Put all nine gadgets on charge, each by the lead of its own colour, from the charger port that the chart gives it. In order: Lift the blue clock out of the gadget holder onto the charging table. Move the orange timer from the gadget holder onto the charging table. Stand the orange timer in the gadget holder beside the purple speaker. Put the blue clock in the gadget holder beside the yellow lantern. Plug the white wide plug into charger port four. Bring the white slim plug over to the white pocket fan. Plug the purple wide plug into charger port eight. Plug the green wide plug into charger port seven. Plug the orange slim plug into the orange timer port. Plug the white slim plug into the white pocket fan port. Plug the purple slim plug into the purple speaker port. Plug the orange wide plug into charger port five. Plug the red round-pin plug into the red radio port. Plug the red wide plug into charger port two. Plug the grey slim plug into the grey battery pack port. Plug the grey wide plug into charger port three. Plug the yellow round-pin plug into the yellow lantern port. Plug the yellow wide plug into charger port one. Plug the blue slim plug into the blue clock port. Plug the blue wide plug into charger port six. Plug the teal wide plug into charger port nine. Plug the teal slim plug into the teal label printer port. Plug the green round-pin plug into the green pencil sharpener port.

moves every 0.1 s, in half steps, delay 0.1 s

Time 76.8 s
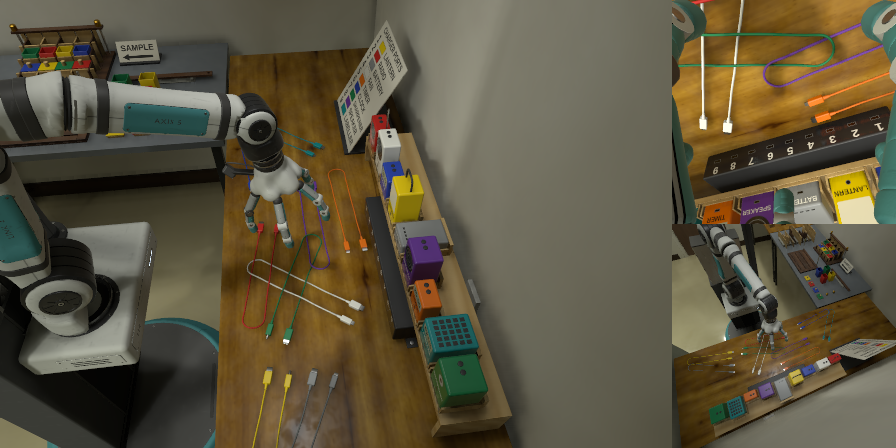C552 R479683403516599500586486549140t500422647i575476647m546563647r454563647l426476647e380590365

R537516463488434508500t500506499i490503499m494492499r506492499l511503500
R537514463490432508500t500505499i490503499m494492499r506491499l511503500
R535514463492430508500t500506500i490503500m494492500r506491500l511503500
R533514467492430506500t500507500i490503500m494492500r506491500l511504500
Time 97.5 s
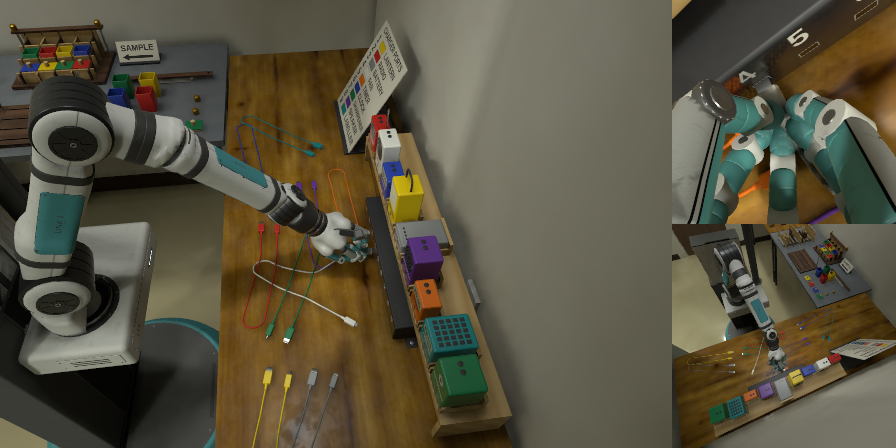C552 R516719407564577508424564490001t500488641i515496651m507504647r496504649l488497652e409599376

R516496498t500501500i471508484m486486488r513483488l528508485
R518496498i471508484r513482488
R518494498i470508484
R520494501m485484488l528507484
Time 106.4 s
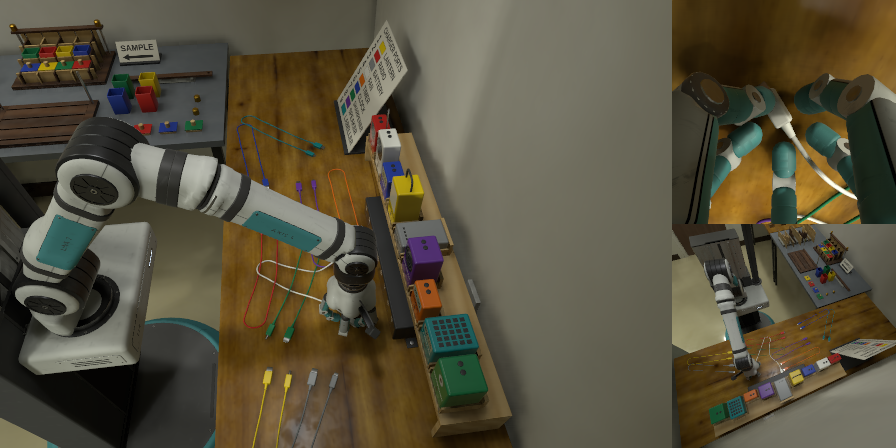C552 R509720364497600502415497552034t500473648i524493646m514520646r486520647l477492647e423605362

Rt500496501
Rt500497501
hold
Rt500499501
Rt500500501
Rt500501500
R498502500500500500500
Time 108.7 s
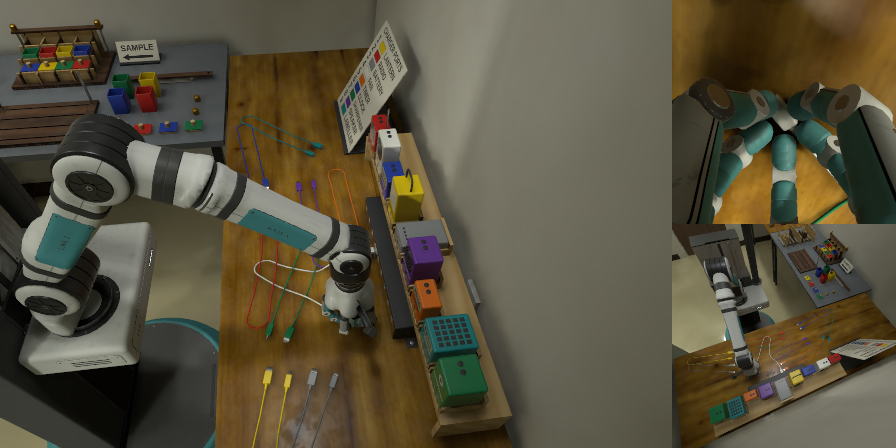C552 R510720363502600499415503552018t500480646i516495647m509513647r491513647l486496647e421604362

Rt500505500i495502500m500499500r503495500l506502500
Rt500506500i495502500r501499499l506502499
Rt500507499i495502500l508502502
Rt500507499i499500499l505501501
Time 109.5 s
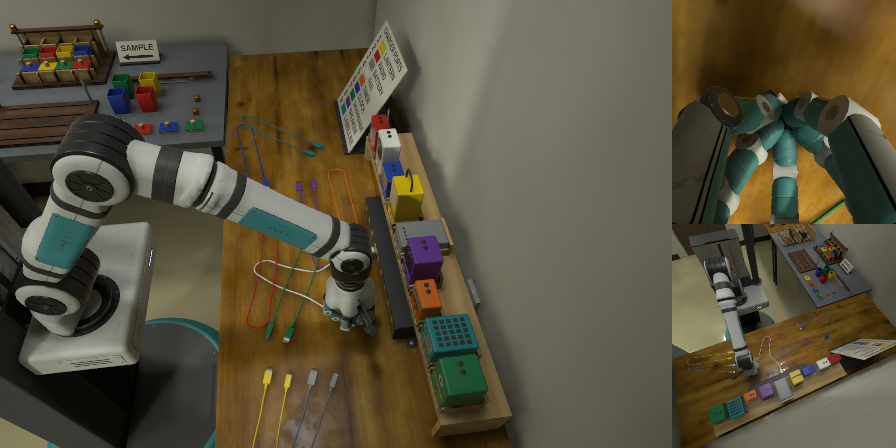C552 R510719364502600499415502552013t500484647i511496647m508512646r493511647l493497647e421604362

hold
hold
R492512500
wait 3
R492512500500500500500i498501499
Rr501498499l500501499
Ri500500499m499499500r500499499l499500499
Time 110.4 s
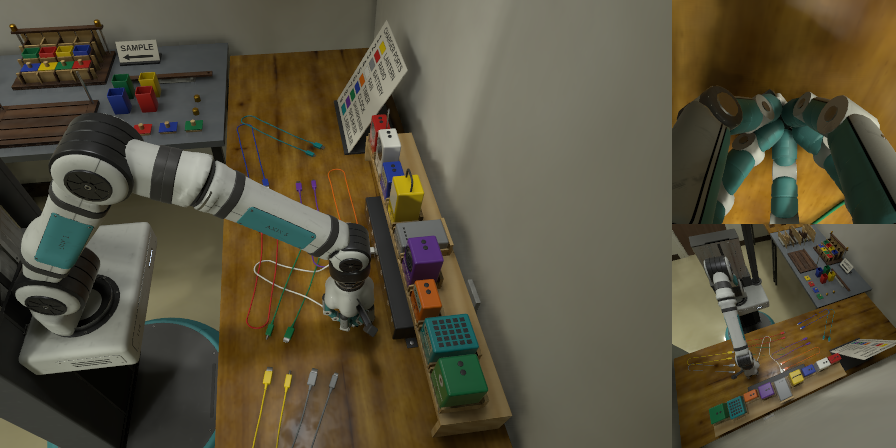C552 R510719364503600498415504552013t500484647i511496647m508511646r493510647l493497647e421604362

Rt500503500i501500500r499500500l500501498
R494512500l499500499
Rt500504499i502500500m500499501l497500500
Rt500504499i501500500l496500501
Rt500503498i502499500m501500500r499501500l495499501
R494512500t500499498i505498500m503503500r497504500l493498501
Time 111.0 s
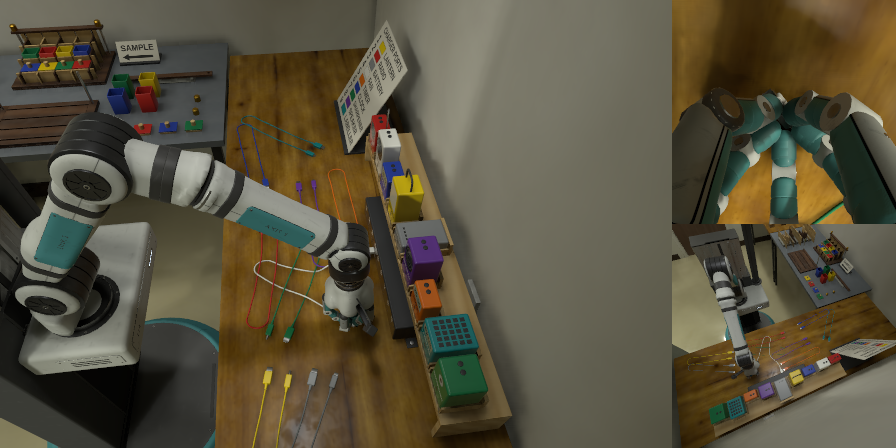C552 R510719364504600498415504552013t500484648i512496646m508511647r492511647l489496646e421604362

R494510500t500495497i508497500m506507500r495507499l491497500
Rt500491498i511497500m509512501r494509500l489497500
Rt500488499i510497500m509512500r494508500l490497500
Rt500488501m504506500
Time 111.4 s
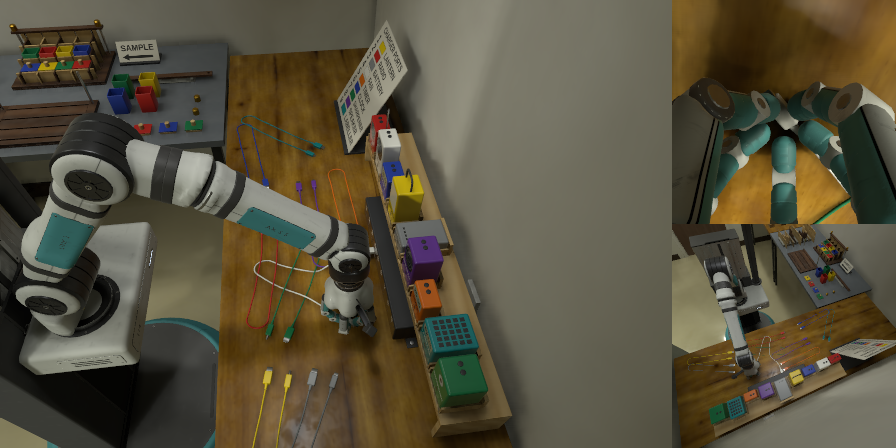C552 R509720364503600499415503552028t500480644i521493646m514519646r487518646l479493646e421604362

Rt500490502i503499500m501501500
R498498498t500492502i502499500m500500501r499502500l498499500
R498490498t500494501i505498500m502503500r497505500l495498500
R498474498t500499501r497504500
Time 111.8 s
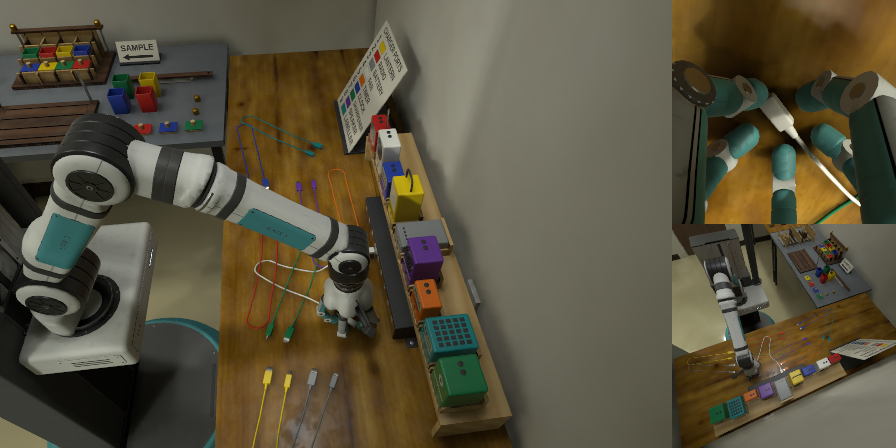C552 R509720364502600499415503552043t500467646i526492646m517523647r484522646l474492646e421604362

R500458498t500500501i505498501m503504500r497504501l495498501
R500448500i504499500r498503500l496499500
R498448500
R498466498
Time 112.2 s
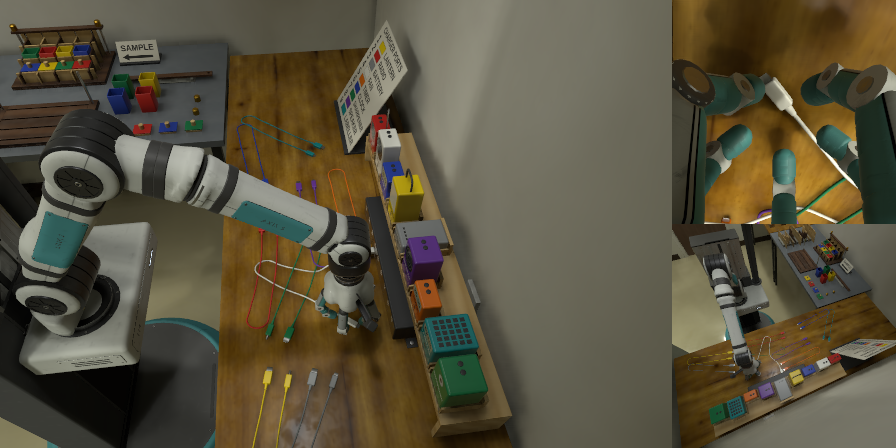C552 R509711364503600499415503552050t500466647i531490646m520527647r481527647l469490647e416601362

R498488498i501500500l499500500
hold
hold
R500516498506500504500t500504500i498501500m498497500r502498500l503501500
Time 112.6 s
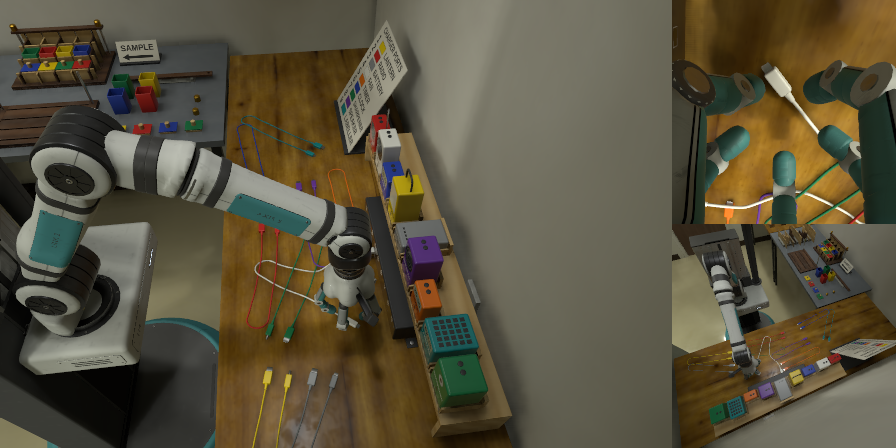C552 R509709364502600499415503552051t500466647i532490646m520527647r480527646l468490646e416601362

R502532496512500508500t500505500i494502500m497496500r502496500l504501500
R502536496t500505500i491503500m497496500r502496500l504501500
R498528498t500505500i496501500m497496500r502496500l504501500
R496520500t500505500i496501500m497496500r503496500l504501500
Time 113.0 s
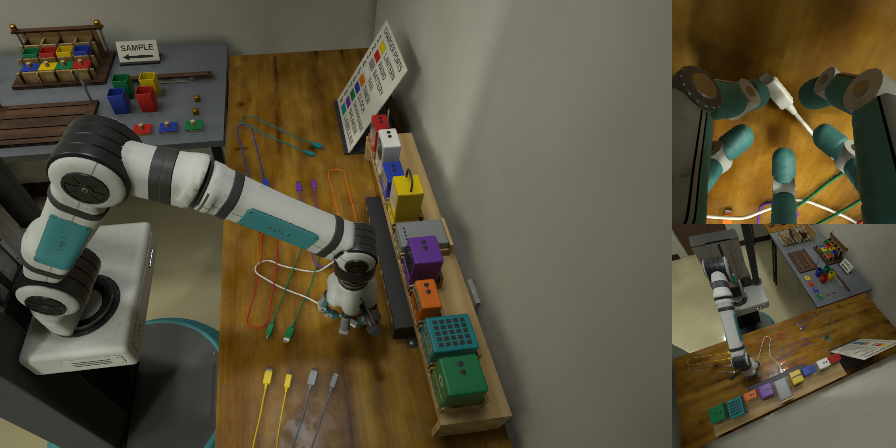C552 R509716363498600504415497552040t500473647i526492646m516522647r483523646l472491646e421604361

R498514498t500503500l504502500
R498510498t500503499i496501499m497496499r502497499l504501499
R498508500t500509496i488504495m492490494r507491495l511504495
R498508500t500499500i500500501m500501500r501499500l501500500
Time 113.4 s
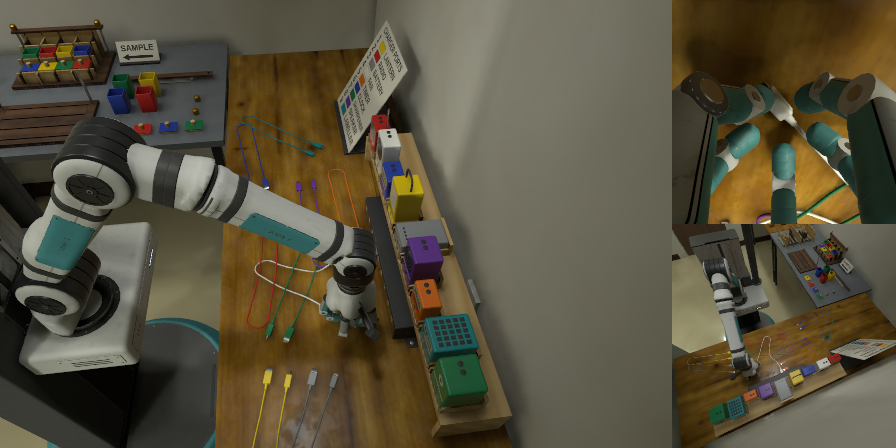C552 R509718363499600504415497552029t500478645i521493645m513517645r486519645l478493645e422605361

R498508500t500497501m502503501
R498504498m504505503
hold
Rt500495503i501500500
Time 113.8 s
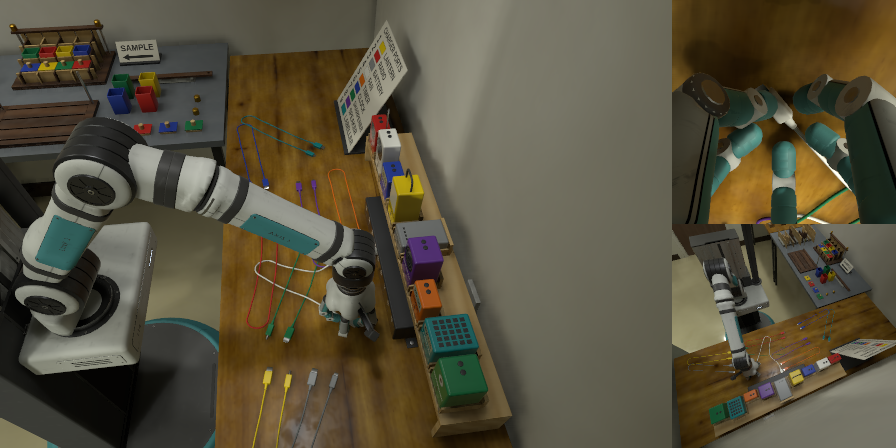C552 R509719363499600504415497552030t500479644i523492647m514520646r486519646l477492646e422605361

Rt500494503
Rt500493504
Rt500492504
hold
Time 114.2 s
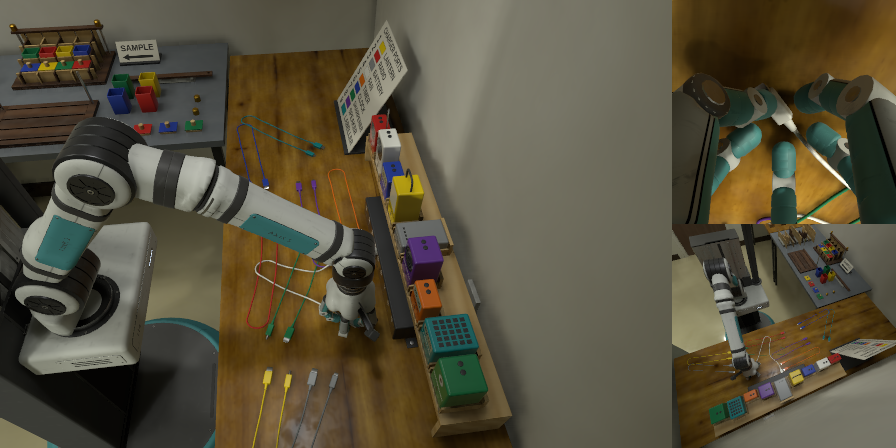C552 R509719363499600504415497552032t500477646i524493647m514520647r486519646l477492646e422605361

R498506500502500502500t500493503
hold
R498502498t500497501
R500502498
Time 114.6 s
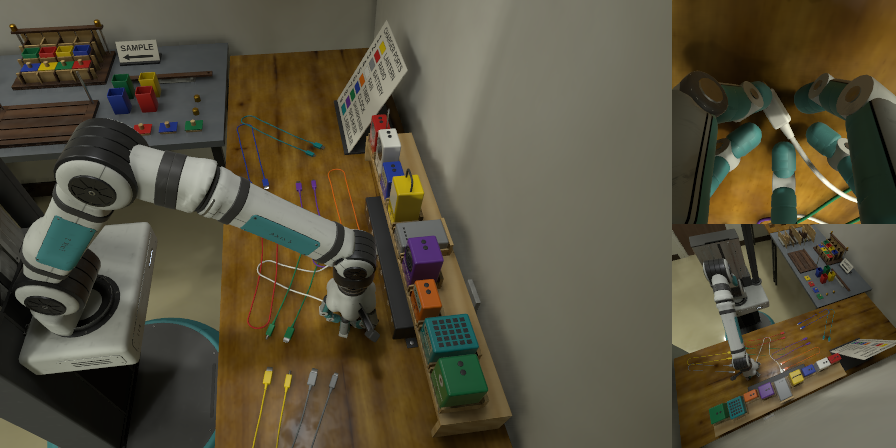C552 R509719363499600504415497552034t500473648i524493647m514520647r486519646l477492646e422605361

Rt500498501
Rt500499500
R498502498
Rt500499500
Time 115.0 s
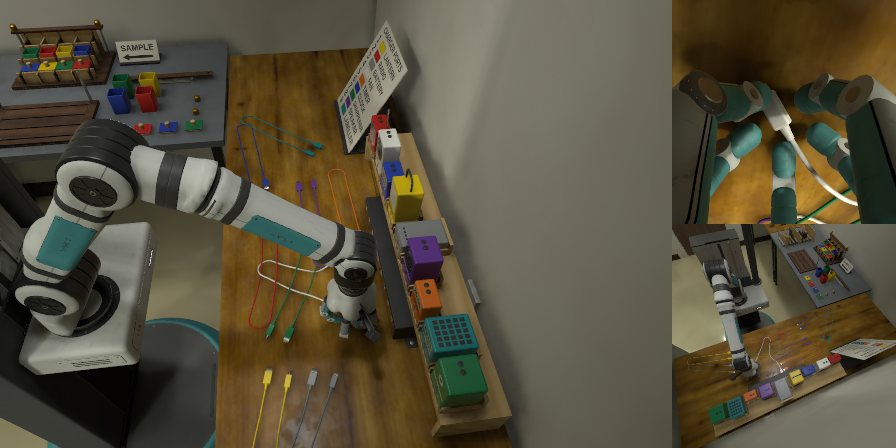C552 R510719363499600504415497552034t500474647i524493647m514520647r486519646l477492646e423605361

Rt500499500
Rt500500501
Rt500500501
hold
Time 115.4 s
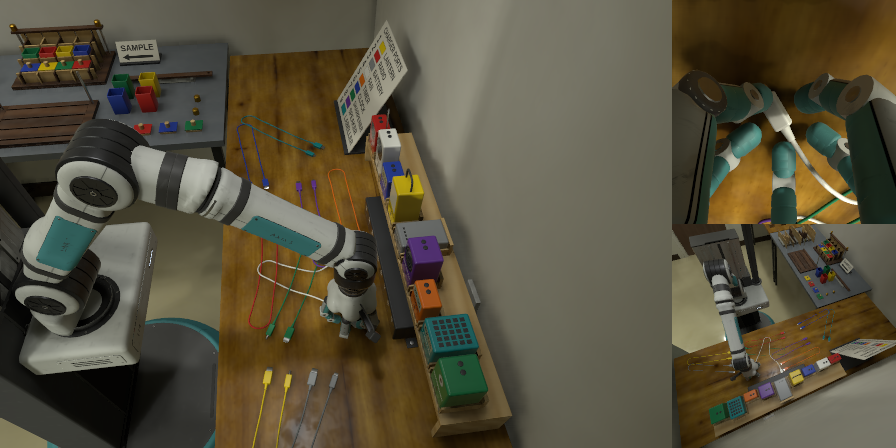C552 R510719363499600504415497552033t500475647i524493647m514520647r486519646l477492646e423605361

R498502500500500500500t500499500
R496506500498500496500t500500499
R496508500496498492500
R496506502496498494500
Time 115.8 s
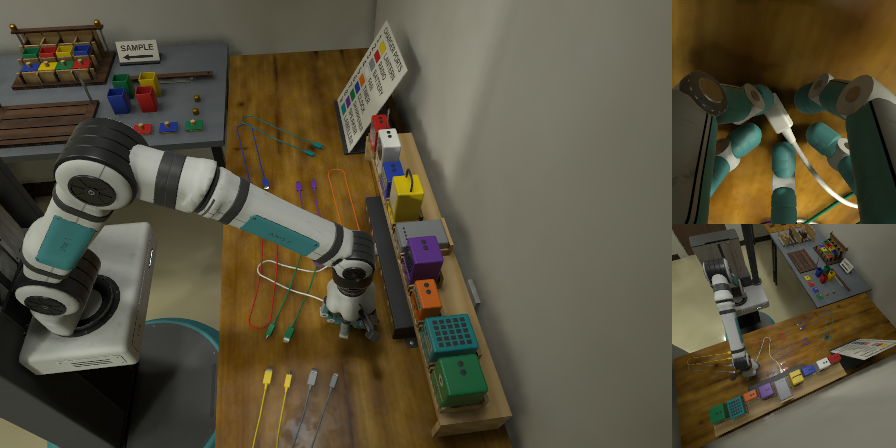C552 R510720363502600502414501551033t500475646i524493647m514520647r486519646l477492646e421604361

Rt500499501
hold
hold
hold
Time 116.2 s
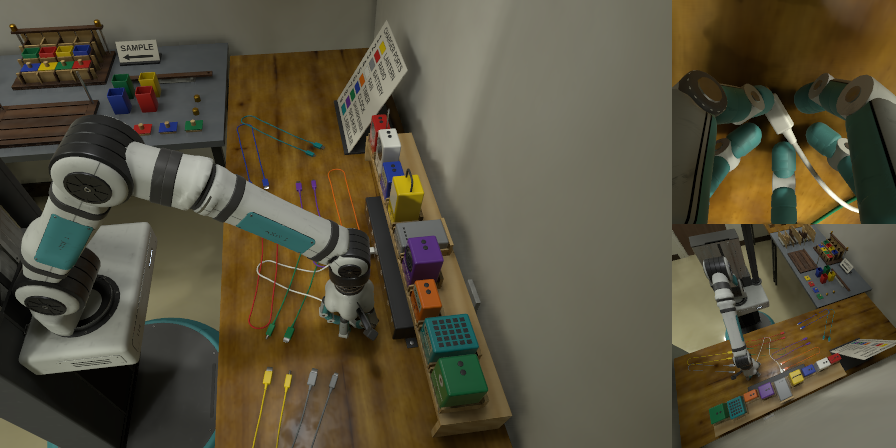C552 R510720363503600501414502551033t500475646i524493647m514520647r486519646l477492646e421604362

Rt500502501i496501500m498497500r502498501l502501501
Rt500503501i495501500m497496500r502497501l504501501
Rt500504501i495502500m497496500r503496500l504502500
R496506500t500504501i494502500m497496500r504495500l506502500
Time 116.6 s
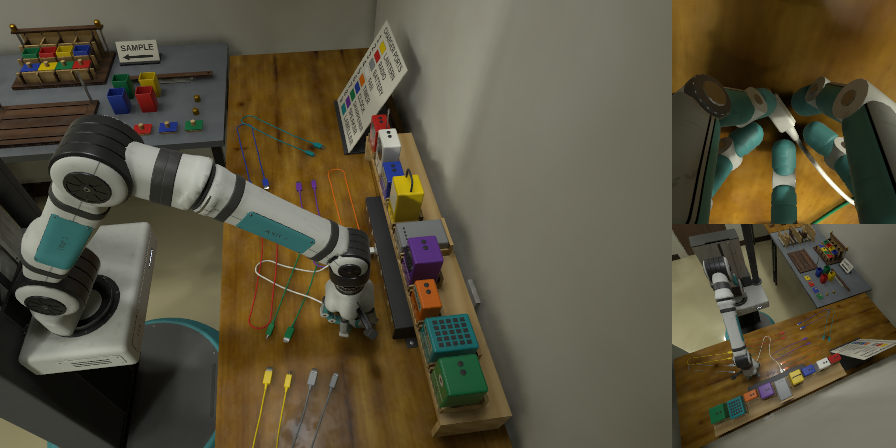C552 R510720363504600501414502551024t500480646i519494647m512516647r488516647l480493647e421604362

Rt500503501i494502500m497496500r504495500l506502500
Rt500504501i494502500m497495500r503495500l505502500
Rt500505500i494502499m497495499r504495499l506502499
R494508500t500504500i494502499m496495499r504495499l506502499
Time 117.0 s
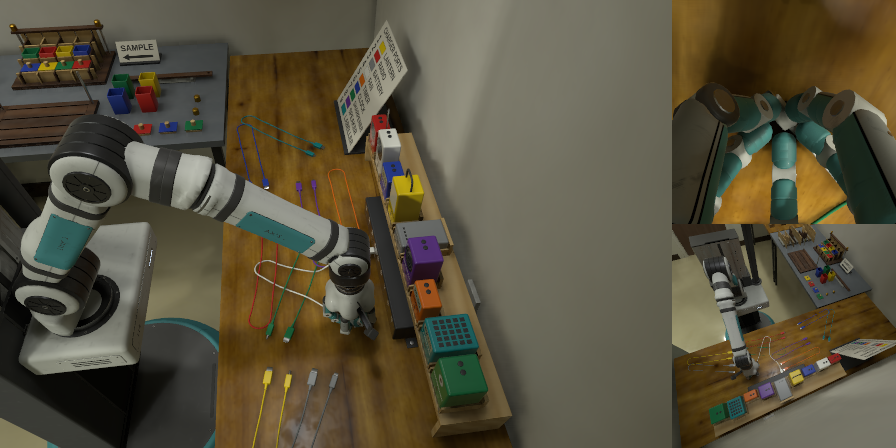C552 R510720363504600501414503551016t500483647i513496647m509513647r491512647l485495647e421604362

Rt500499499i494502499m500500499r501499499l506502499
Rt500499499i499500500m500500499l505501500
Rl505501500
Ri498501499m499499499r501498499l501500499
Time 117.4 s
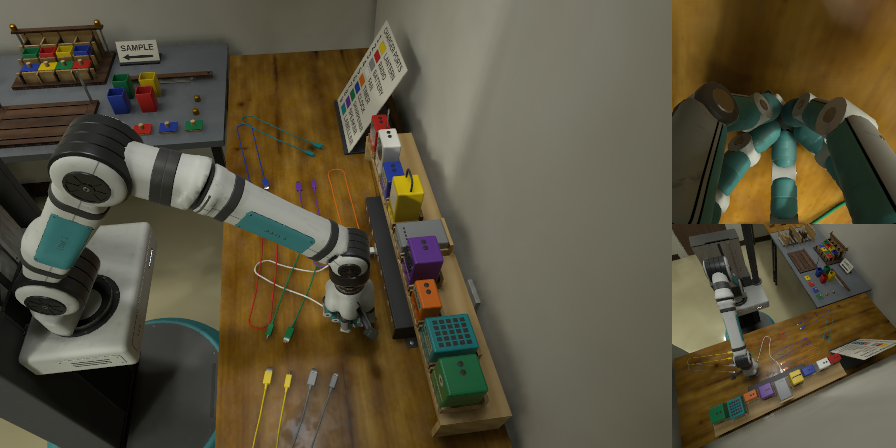C552 R510720363504600501414502551016t500482646i511496647m509513647r492511647l491497647e421604362

Rt500501500i497501499m499498499l500501499
Rr502498499
hold
Rl501501499
R496508500500502502500
hold
R496508500500500502500
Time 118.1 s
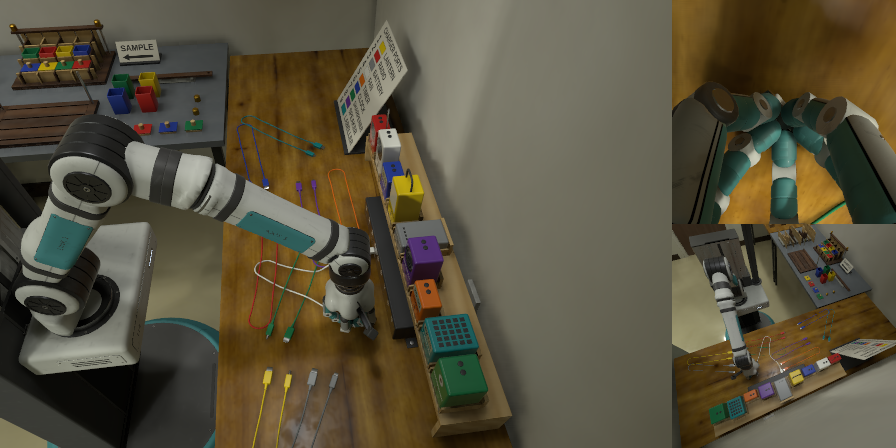C552 R510720363503600501415502552015t500483646i511496647m509512646r492511647l490497646e421604362

hold
R496508500498500502500
hold
R494510500498500502500
hold
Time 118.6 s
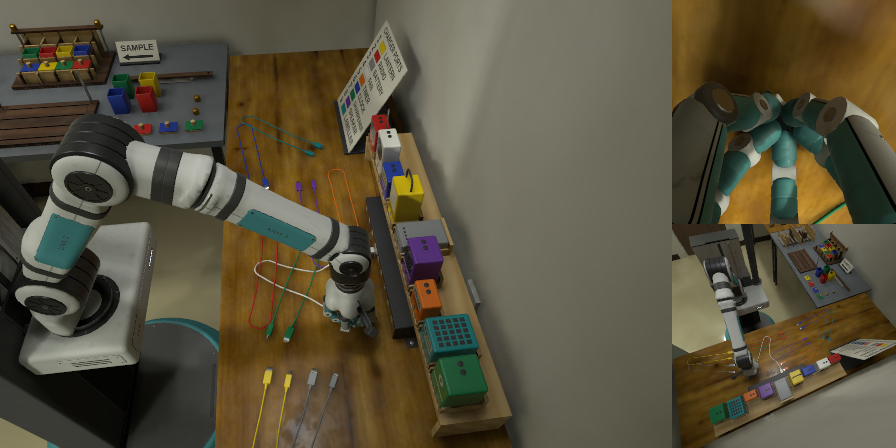C552 R510720363503600499414503551015t500483646i511496647m509512646r492511647l490497646e421604362

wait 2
R496506500i498501499m499500500r500499500l501500500
Rt500499500i499500500m500499500r500499500l500500501
Ri501500500m500501500r500501500l499500500
Rm501501500r499501500
Rt500498500i502500500m501502500r499502500l498500499
R496504498t500499500i501500500m500501500r500501500l499500500
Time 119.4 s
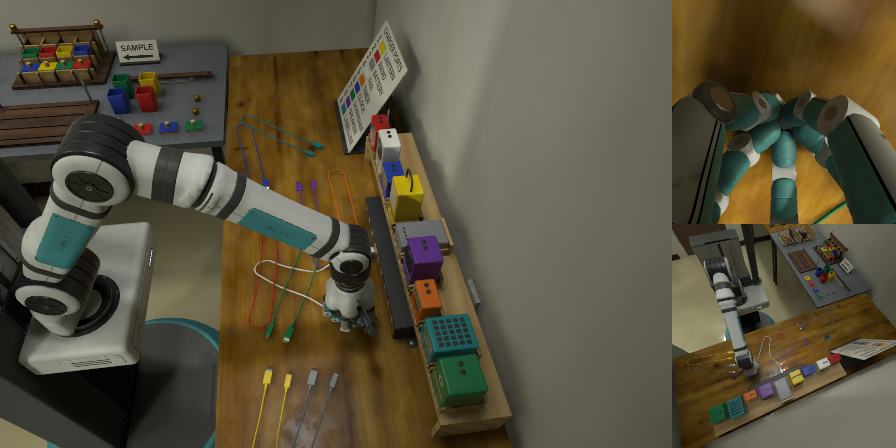C552 R510720363503600499414503551017t500482646i511496647m510513646r491512647l490496646e421604362

R496502498t500496501i504499500m502503500r498503500l496499500
R496496498m501502500l497499500
R496478498t500492501i509498500m503504500r496505500l493498500
R498460498t500495501i505498500m501501500r498503500
R498446498t500495500i508498500m503504500r497504500l492497501
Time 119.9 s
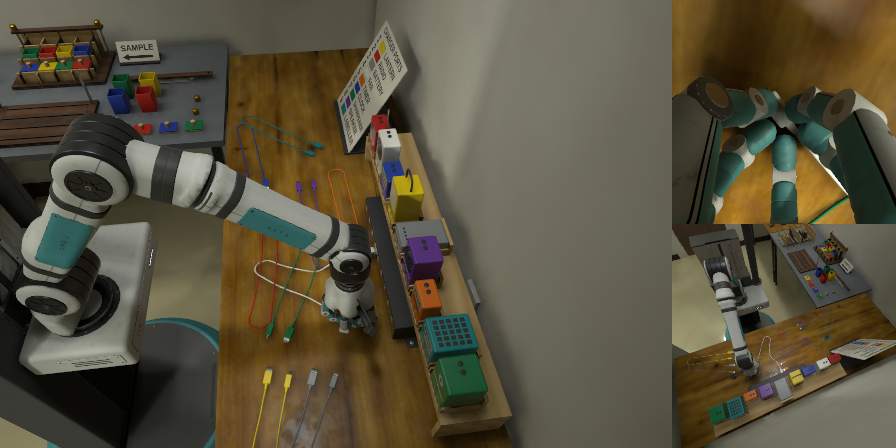C552 R510717363502600499414503551026t500476647i517495646m511516646r489516647l485495646e419603362

R498448500t500495500i508497500m504506500r496506500l490497501
R500466500t500492500i510497500m506508500r494508500l489497501
R500488498t500491500i511496500m507509500r493509500l489496500
Rt500494500
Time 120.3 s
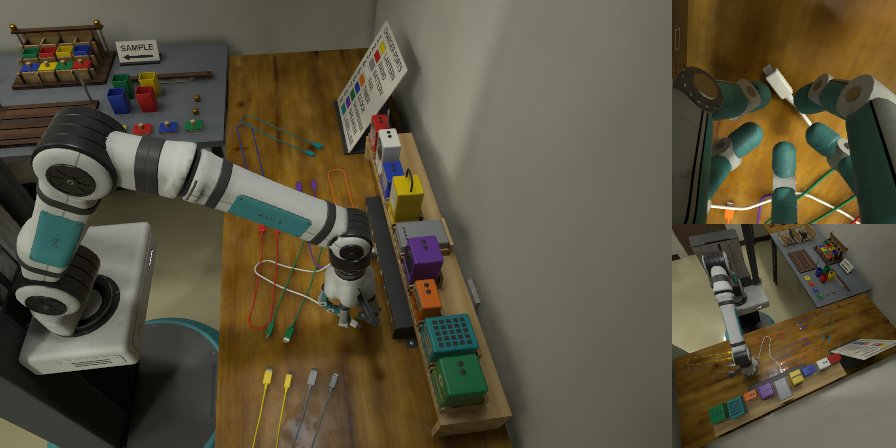C552 R510708363502600499414503551041t500469647i526492646m516522646r484522646l474492647e416601362

Rt500498500l495498500
Rt500501500
hold
R498508500502500504500t500503500i497501500m498498500r502497500l503501500
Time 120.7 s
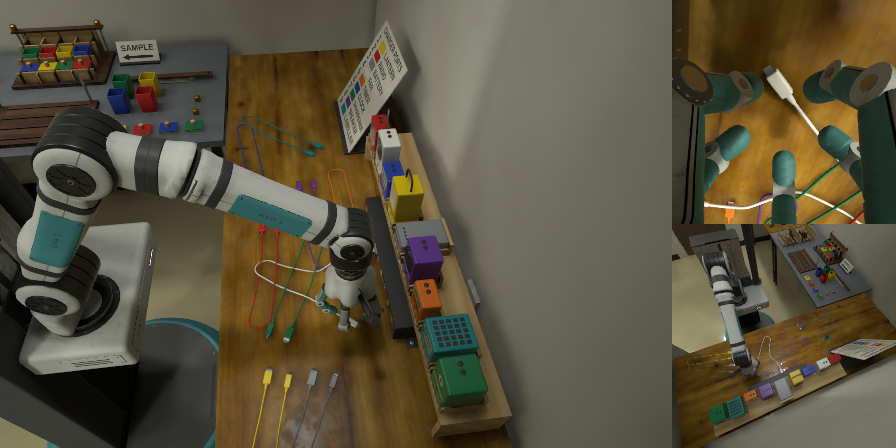C552 R510709363502600499414502551052t500465647i533489646m520527646r480527647l468489646e416601362

R498524500506502508500t500505500i493502500m496495500r503496500l504502500
R498534500506502508500t500505500i496502500m498497500l504502500
R500532498t500505500i495502500m498497500r503496500l505502500
R498524500500500502500t500505500i495502500m498497500r503496500l505501500
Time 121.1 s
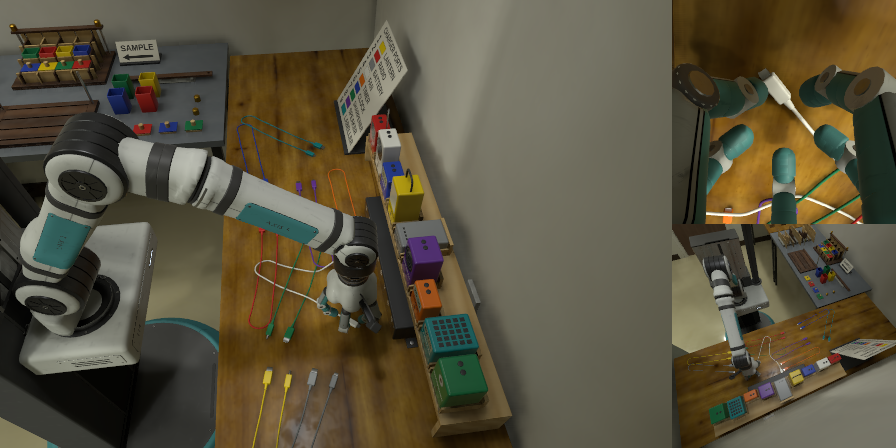C552 R509714363497600502415497552043t500471647i528491646m517524646r483524647l472491647e421604361

R496516500t500504500i496501500l504501500
R498512500t500503499i496501499m498497499r502497499l504501499
R498510500t500510495i487504493m492489494r509488493l514505493
R498508500t500501500i499500500m499499500r501500500l501500500
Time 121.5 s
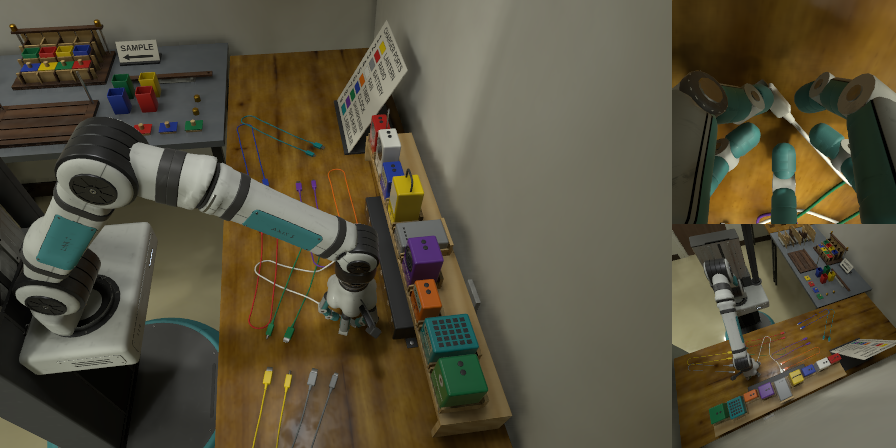C552 R509718363497600502415496552034t500476646i523492646m515521646r486520646l477492646e423605362

R498506498t500503499i496501498m498497498r503496498l504501498
R500504498t500495502i506498503m503504503r496505503l493498503
Rt500495502
Rt500494503r497504502
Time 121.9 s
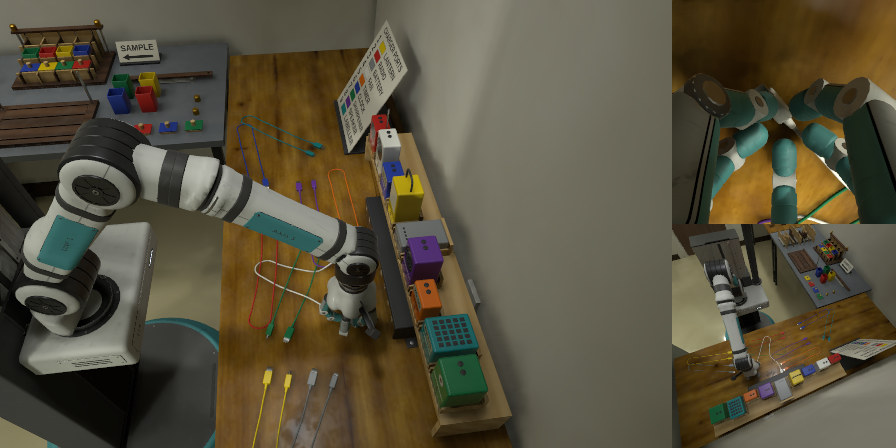C552 R509719363497600502415496552026t500480644i520493645m513518645r488517645l480493645e423605362

Rt500493503
Rt500493504i501500501
Rt500492504
hold
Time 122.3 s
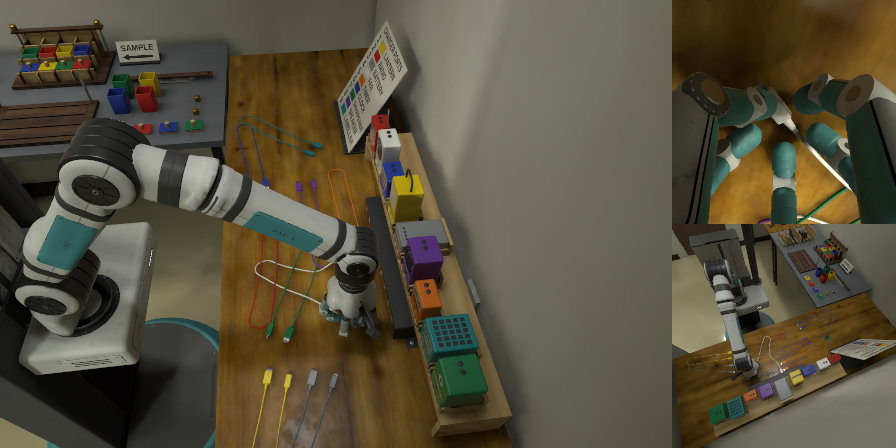C552 R509719363497600502415497552031t500478646i523492647m514520646r486520646l476492646e423605362

Rt500492503
hold
R498502498
R498502498t500498501
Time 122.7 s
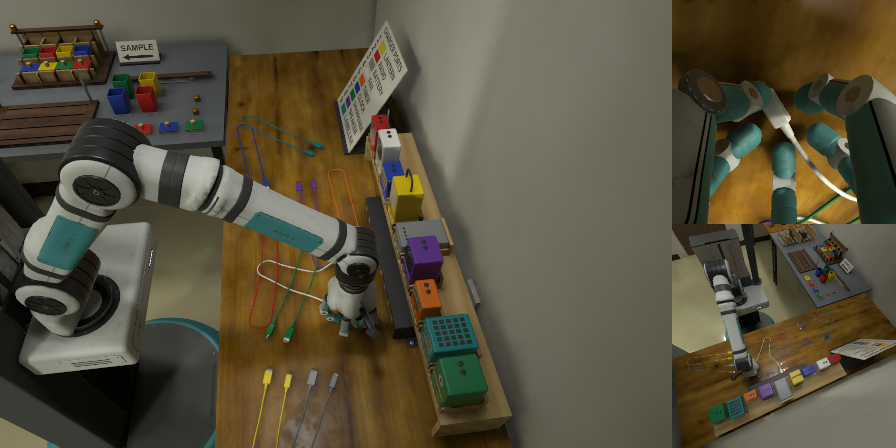C552 R510719363497600502415497552035t500472648i523492647m514520646r486520646l476492646e423605362

R500502498t500499501
Rt500500501
R498502498
hold
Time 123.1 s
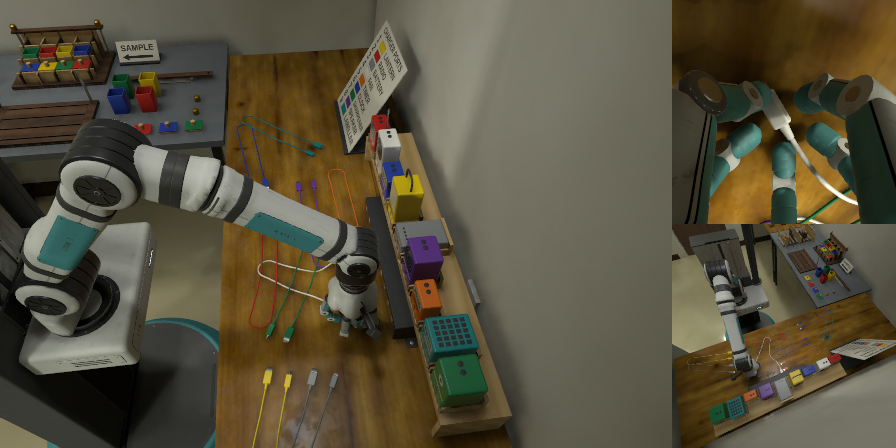C552 R510719363497600502415497552034t500473648i523492647m514520646r486520646l476492646e423606362

Rt500499500
Rt500499500
Rt500499500
Rt500500501
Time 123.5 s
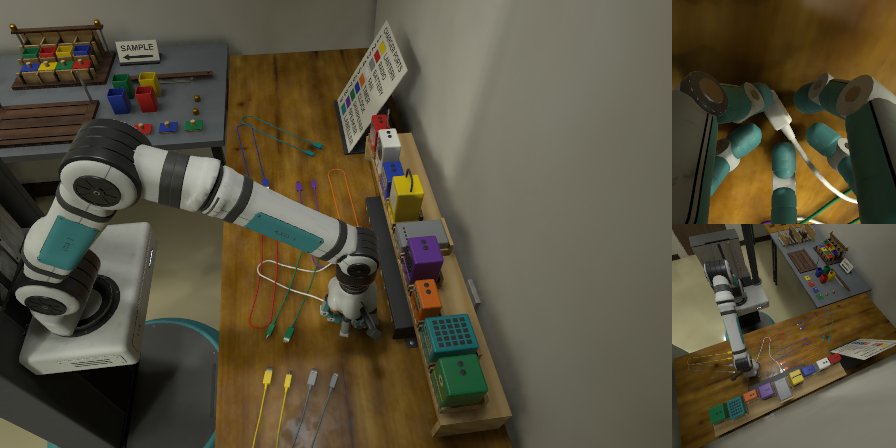C552 R510719363497600502415497552034t500474647i523492647m514520646r486520646l476492646e423606362

Rt500500501
R498504500498500496500t500501500
R498508500496500492500
R498508500496500494500t500499500
